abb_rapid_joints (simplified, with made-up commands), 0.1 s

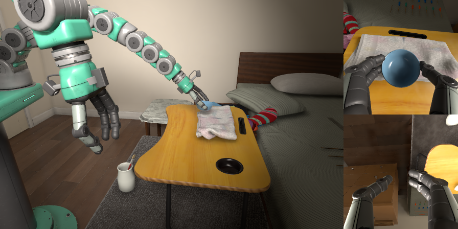R joints 14 12 9 20 -14 18 -95, 660 -460 456, 21 -5 -98, 22 98 0, 34, tips 0 -26 145, 12 25 146, -12 25 147. L joints 4 23 -11 13 5 5 95, 958 64 336, 69 -12 -71, -16 -99 0, 69, tips 0 46 145, 12 -41 147, -12 -39 147. Camera 782 -837 661, 3 92 -38, 100 -4 -1
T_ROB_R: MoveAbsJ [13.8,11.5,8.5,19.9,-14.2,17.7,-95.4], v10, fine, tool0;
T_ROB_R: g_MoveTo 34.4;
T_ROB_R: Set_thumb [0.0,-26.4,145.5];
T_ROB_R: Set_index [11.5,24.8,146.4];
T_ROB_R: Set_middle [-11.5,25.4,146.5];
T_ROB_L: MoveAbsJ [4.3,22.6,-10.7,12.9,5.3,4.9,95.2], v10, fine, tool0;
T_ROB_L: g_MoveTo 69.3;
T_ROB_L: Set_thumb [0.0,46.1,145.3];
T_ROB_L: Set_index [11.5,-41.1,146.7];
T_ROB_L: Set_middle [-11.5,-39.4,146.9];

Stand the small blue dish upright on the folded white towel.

T_ROB_R: MoveAbsJ [13.8,11.5,8.6,19.9,-14.2,17.8,-95.4], v10, fine, tool0;
T_ROB_R: g_MoveTo 34.6;
T_ROB_R: Set_thumb [0.0,-25.9,145.4];
T_ROB_R: Set_index [11.5,25.6,146.4];
T_ROB_R: Set_middle [-11.5,25.3,146.6];
T_ROB_L: MoveAbsJ [3.1,25.0,-9.1,9.4,-0.4,7.2,97.6], v200, fine, tool0;
T_ROB_L: g_MoveTo 54.7;
T_ROB_L: Set_thumb [0.0,40.8,145.3];
T_ROB_L: Set_index [11.5,-35.7,146.5];
T_ROB_L: Set_middle [-11.5,-34.5,146.6];
